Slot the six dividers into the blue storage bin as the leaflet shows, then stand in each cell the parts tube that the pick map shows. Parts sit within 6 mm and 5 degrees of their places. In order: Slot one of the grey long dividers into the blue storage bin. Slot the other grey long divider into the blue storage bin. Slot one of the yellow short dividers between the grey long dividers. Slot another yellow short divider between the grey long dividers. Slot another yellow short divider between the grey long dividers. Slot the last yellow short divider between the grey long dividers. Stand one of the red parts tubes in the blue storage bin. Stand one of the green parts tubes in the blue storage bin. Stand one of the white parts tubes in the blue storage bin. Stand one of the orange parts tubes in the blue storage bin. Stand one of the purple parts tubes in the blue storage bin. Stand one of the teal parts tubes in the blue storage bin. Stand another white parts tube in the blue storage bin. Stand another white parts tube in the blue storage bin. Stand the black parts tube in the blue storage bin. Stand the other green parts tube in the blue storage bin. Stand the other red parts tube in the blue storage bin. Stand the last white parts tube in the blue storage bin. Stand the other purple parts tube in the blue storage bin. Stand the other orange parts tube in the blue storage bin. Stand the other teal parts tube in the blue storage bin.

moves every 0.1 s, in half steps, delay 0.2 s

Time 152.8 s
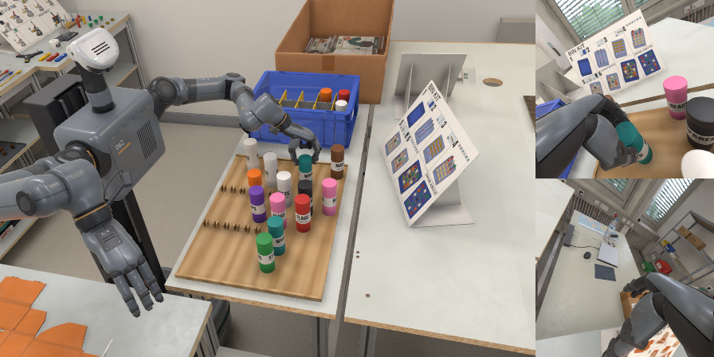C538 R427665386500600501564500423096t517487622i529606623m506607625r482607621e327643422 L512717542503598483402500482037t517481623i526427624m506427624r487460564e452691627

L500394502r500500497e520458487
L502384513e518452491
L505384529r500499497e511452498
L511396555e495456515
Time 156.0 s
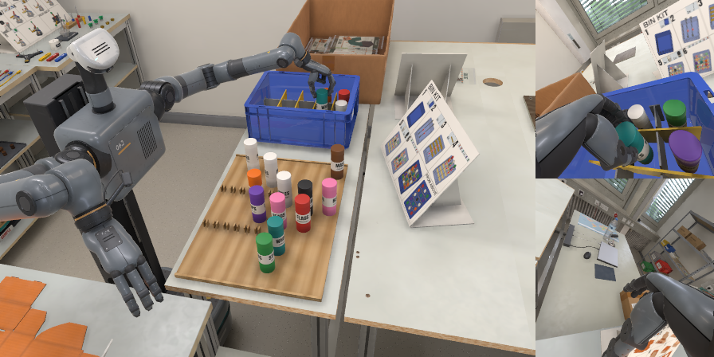C538 R427665386500600501564500423096t517487622i529606623m506607625r482607621e328644422 L535712631503599486403500478037t517481623i526428625m506428625r486457556e424693649

L498522500
L500506500
hold
hold
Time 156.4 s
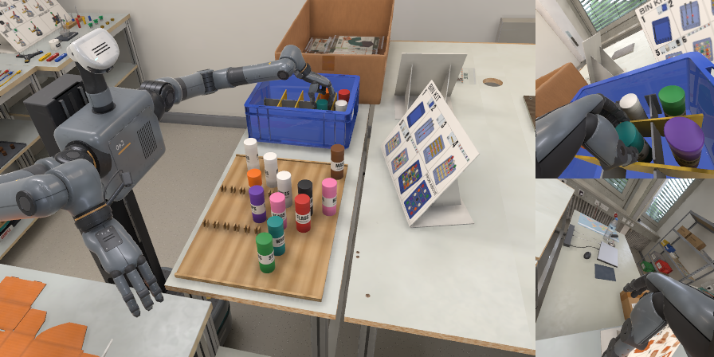C538 R427665386500600501564500423096t517487622i529606623m506607625r482607621e328644422 L534719631504599486403501478037t517481623i526428625m506428625r486457556e423696649

Lt502485498i499508499m500507498
Lt501495499i500503499m500502499
Lt500501500i500499500m500499500
Lt500501500i500499500m500499500
Lt500501500i500498500m500498500
Lt500502500i500498500m500498500
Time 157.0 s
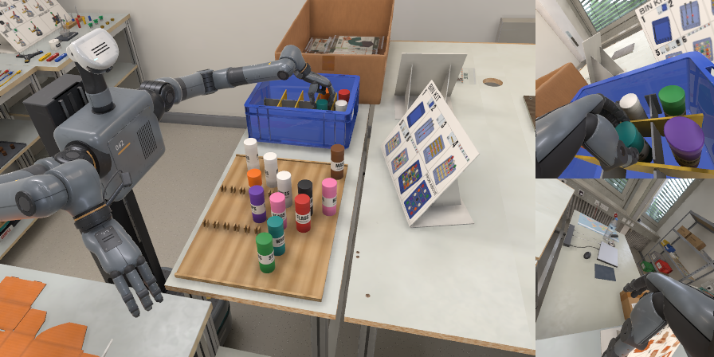C538 R426665386500600501564500423096t517487622i529606623m506607625r482607621e327644422 L535719631504599486403501478040t518483624i526426625m506427625r486457556e423696649

Lt500505500i501494500m500493500r500501502
Lt499507500i501493500m500492500r500502506
Lt499504500r500503506
Lr500502506
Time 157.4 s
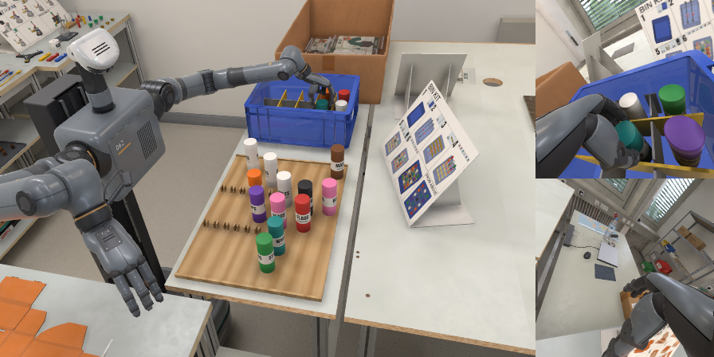C538 R427665386500600501564500423096t517487622i529606623m506607625r482607621e328644422 L535720631504599486403500478051t517488624i527420625m506420625r487458558e423696649

L500496500t500499500r500501505
L500476500r500500504
L498450498
L495418493500506500500
